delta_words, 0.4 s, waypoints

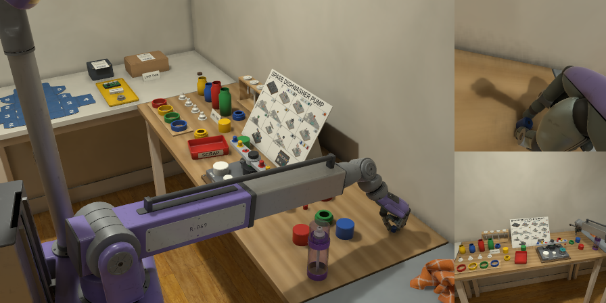R 462 998 1228, 0 100 0, 97 0 -25, 0, tips 15 37 122, 17 62 122, 7 32 73, -8 28 67, -17 30 58. Base. Camera 1856, -2 50 87, 100 5 0

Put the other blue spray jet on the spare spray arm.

R left 1 up 2t502511497i501491498m500501497r500501496l500500500
